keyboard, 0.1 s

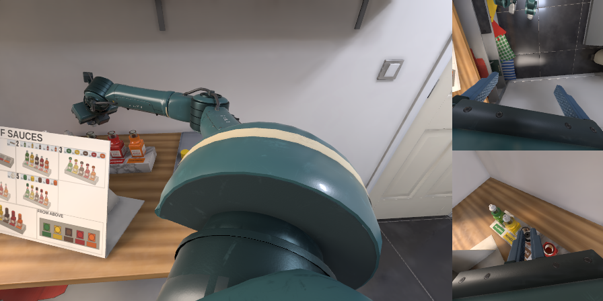R -451 331 627, -61 64 47, 62 1 78, 12. L -463 144 -165, 0 100 0, -25 0 -97, 110. Base. Head -76 36. Camera 1398, 0 59 81, 100 0 0

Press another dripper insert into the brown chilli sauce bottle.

R> a1 f8 s1 x4
